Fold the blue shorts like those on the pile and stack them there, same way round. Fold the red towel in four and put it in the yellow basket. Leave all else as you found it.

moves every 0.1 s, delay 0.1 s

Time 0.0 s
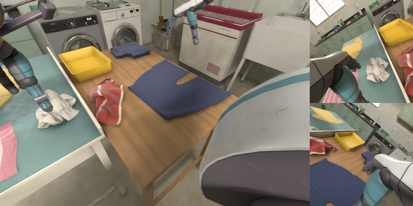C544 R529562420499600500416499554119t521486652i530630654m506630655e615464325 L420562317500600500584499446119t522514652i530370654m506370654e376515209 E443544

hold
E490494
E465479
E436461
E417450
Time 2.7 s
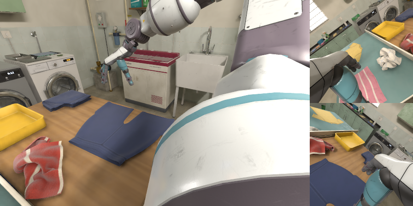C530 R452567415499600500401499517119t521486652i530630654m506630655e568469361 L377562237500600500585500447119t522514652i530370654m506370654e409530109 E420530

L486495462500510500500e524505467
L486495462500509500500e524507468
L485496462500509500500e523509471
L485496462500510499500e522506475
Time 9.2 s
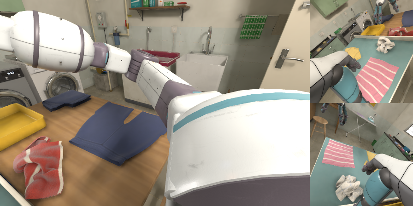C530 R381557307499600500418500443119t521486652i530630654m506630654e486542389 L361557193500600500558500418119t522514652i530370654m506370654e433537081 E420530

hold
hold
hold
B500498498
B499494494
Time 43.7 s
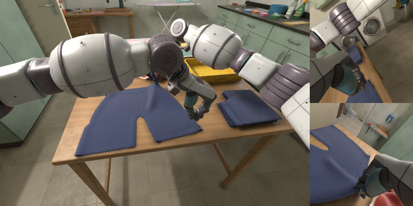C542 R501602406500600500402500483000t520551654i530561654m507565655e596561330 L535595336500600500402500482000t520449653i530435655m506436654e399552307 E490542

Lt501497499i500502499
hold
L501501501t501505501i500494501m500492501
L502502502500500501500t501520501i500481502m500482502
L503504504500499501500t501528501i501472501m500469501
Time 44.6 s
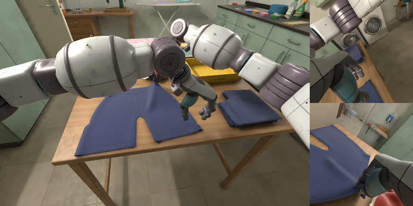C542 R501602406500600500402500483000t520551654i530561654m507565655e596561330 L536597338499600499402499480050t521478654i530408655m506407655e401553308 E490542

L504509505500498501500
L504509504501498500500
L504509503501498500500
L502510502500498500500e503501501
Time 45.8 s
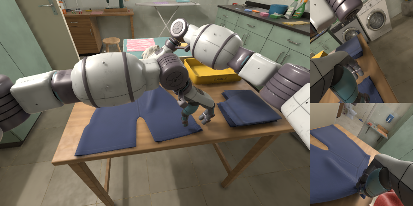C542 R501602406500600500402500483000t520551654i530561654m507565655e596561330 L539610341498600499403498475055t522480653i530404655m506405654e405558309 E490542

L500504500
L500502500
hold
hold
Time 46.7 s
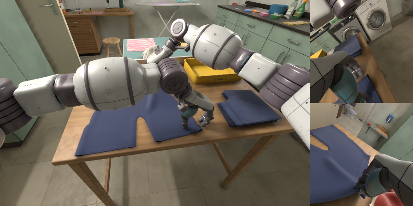C542 R501602406500600500402500483000t520551654i530561654m507565655e596561330 L539614341498600499404498474055t522480653i530404655m506405654e405560309 E490542

L499504500
L500504500
hold
L500504500
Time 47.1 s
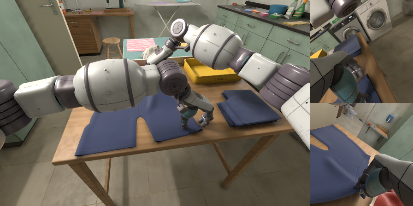C542 R501602406500600500402500483000t520551654i530561654m507565655e596561330 L540614342499600499404499474055t522480653i530404655m506405654e405561309 E490542

R500501501
hold
hold
Lt500499501
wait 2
Lt500496500i500504500m500503500
Lt500494500i500505500m500505500
hold
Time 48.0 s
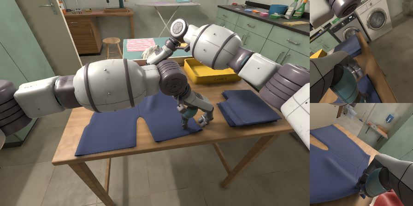C542 R501602406500600500402500483000t520551654i530561654m507565655e596562330 L540614342499600499404499474054t522479654i530404655m506405654e405561309 E490542

Lt500494500i500506500m500505500
L499504500t500495500m500505500
Lt500495499i500506499m500505500
Lt500494499i500507499m500505500
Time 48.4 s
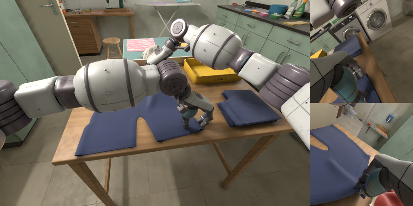C542 R501602406500600500402500483000t520551654i530561654m507565655e596561330 L540614342499600499404499474043t521474654i530407655m506413654e405561309 E490542

Lt500494500i500506500m500505500
Lm500505500
Lt501495500i500505500m500505500
Lt501494500i500506500m500505500
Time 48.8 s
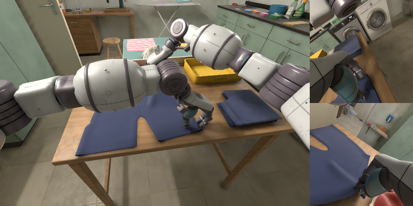C542 R501602406500600500402500483000t520551654i530561654m507565655e596561330 L540614342499600499404499474034t521470654i530411655m506418655e405561309 E490542

Lt501493499i500507499m500505500
Li500507500m500505500
Lt500494500i500507500m500505500
Lm500505500
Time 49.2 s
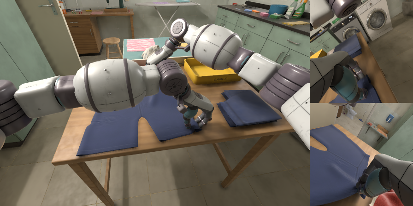C542 R501602406500600500402500483000t520551654i530561654m507565655e596561330 L540614342499600499404499474025t521465653i530416655m506423655e405561309 E490542

Lt500495500i500508499m500505500
Lt500493499i500509499m500505500
Lt501493499i500508499m500506499
Li500506500m500506500
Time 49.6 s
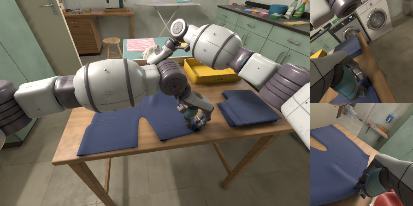C542 R501602406500600500402500483000t520551654i530561654m507565655e596561330 L540614342499600499404499474015t521461654i530422655m506429655e405561309 E490542

Lt501495500i500506500m500505500
Lt501495500i500506500m500505500
L499504500t500494500i500508499m500506500
Lt500493499i500508499
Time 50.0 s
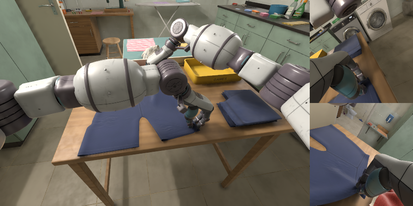C542 R501602406500600500402500483000t520551654i530561654m507565655e596561330 L540614342499600499404499474005t521456654i530427656m506435655e405561309 E490542

Lt500497499i500508499m500504499
Li500507500m500502499
Li500507499
Lt501489497i499506498m501505498
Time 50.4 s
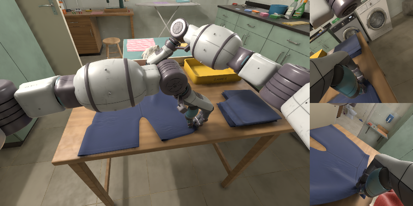C542 R501602406500600500402500483000t520551654i530561654m507565655e596561330 L540614342498600500404498474001t521456654i530434656m505437656e405561309 E490542

Lt503475492i499513494m501509496
Lt504463485i498521489m501513493
Lt505460482i499524488m501514492
hold
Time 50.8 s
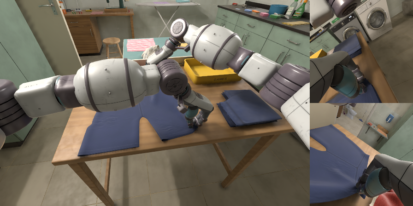C542 R501602406500600500402500483000t520551654i530561654m507565655e596561330 L539614342498600500404498474000t521454654i531435655m505438655e405561309 E490542

Li496522489
hold
L500504500
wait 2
R500500500 L499500499
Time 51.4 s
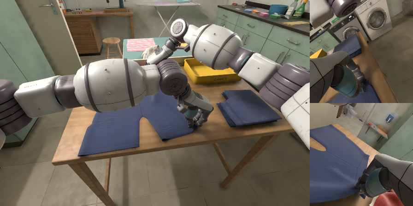C542 R501602406500600500402500483000t520551654i530561654m507565655e596561330 L539615342498600500404498474000t520453653i531435655m503439654e405561309 E490542

R499499500500500499500 L498496499500500499500i498523489
R499497500 L496489498501501498500
R498496499500500498500 L494482496501501497500
R497496499500500498500e497493502 L492477495501500496500i499524488
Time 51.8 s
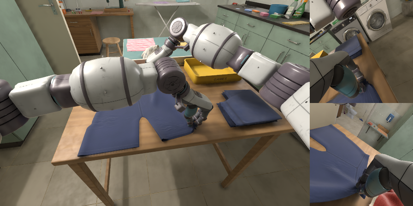C542 R501601406501600500402501483000t520551654i530561654m507565655e596561330 L538611341500600500403500475000t520453653i529435655m503439654e403561308 E490542

R496495499501500498500e497491503 L491475496501500496500
R497495499501500498500 L489474496501501496500
R497495499500500498500 L489475495500501497500
R496495500500500497500 L487475496500500497500e486487494
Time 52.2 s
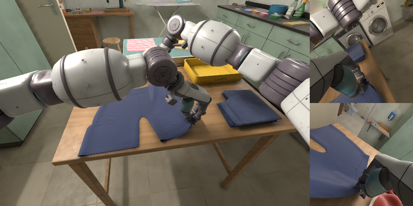C542 R499599406505600501402505483000t520551654i530561654m507565655e595558331 L534601339506600502403506475000t521453653i531435655m503439654e397558305 E490542

R495494500 L486476495500500497500e485487493
R495493498500500498500 L485477495501501497500
R494492498501500497500 L484479494501501498500
R491490498 L482479494500500498500
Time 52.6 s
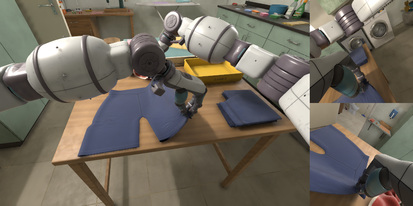C542 R498596405508600501402508483000t520551654i530561654m507565655e592556332 L528590337510599503403511476000t521453653i531435655m503439654e389554302 E490542

R489488498500500498500 L480479495500500497500
R488487498500500497500 L479481494500501497500
R486488498 L478482494500501497500
R485489497501500498500 L478485494
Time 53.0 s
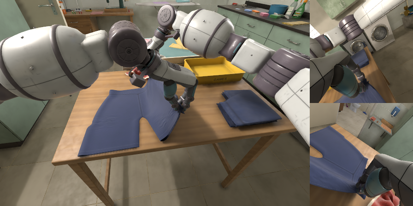C542 R493591404512599502402512483000t520551654i530561654m507565655e589553334 L519581334514599504404515477000t521453653i531435655m503439654e381552296 E490542

R485490497501500497500 L478487494501500498500e478496483
R484492497 L477488493501501497500e477497481
R484494497500500498500 L475489493500501497500
R483494497500500497500 L474491493499500497500
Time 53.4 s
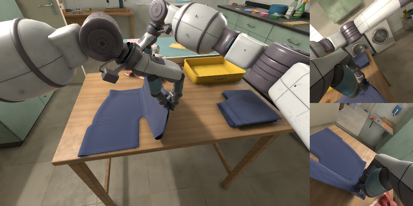C542 R486587403515599502403515483000t520551654i530561654m507565655e583550335 L509575332518598505404519478000t521453653i531435655m503439654e371551289 E490542

R482493497501500497500e486490503 L473492492500500497500
R482495497501500498500e485490504 L473492492500501498500
R481496496501500498500 L473494492500501498500
R481498497500500498500 L473496493500501497500
